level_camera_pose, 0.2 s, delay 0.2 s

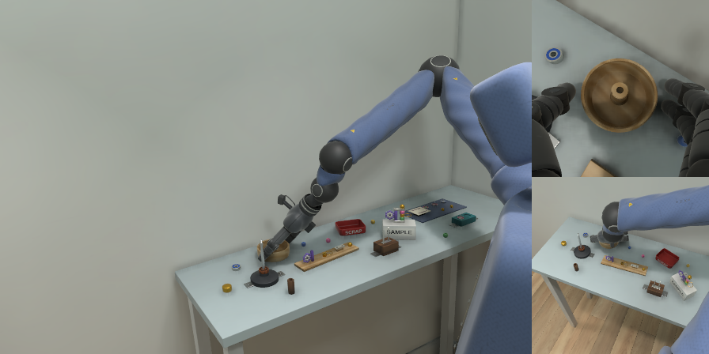R -21 617 1240, -56 76 32, 50 0 87, 115, tips 0 -70 176, 15 67 178, -15 69 178. Camera 1505, -3 30 95, 100 8 0
R495654560444576532550500587115t500500500i500500500m500500500

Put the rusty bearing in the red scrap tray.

R497644558443576532549501587119t500499500i500503500m500502500
